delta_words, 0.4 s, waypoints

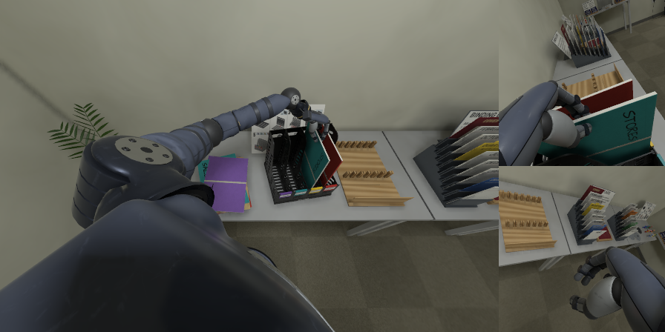R 595 314 9, -6 100 -6, 72 9 69, 22, tips 15 28 124, 23 65 125, 6 65 125, -10 40 66, -22 39 60. L 288 525 470, 22 94 -26, -96 17 -21, 0, tips 15 -38 124, 24 -52 125, 7 -54 125, -10 -43 56, -22 -42 51. Base. Head 43 57. Camera 1624, 0 84 54, 100 0 0

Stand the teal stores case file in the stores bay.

R right 0 tipaway 0 open 1t500500500i500499500r500500500l500500499 L left 1 down 20 close 1t501494498i499503499m499503499r500500500l501501501 B500500500
